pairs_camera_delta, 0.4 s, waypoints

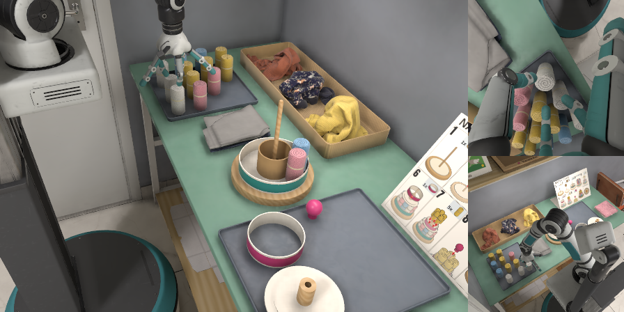R -185 -255 1303, -3 76 64, -38 -60 70, 59, tips 0 -38 147, 113 -36 129, 22 30 146, -22 30 146, -113 -36 129. Base. Camera 1574, 3 -76 -65

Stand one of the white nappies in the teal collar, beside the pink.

position x=+0 y=+11 z=+8 rotation rx=+0.1 ry=+0.0 rz=+0.0 grip=+1 index index_x=+0 index_y=+0 index_z=+0 middle middle_x=+0 middle_y=+0 middle_z=+0 ring ring_x=+0 ring_y=+0 ring_z=+0 little little_x=+0 little_y=+0 little_z=+0 | base forward=+0 left=+0 turn_left=+0.0
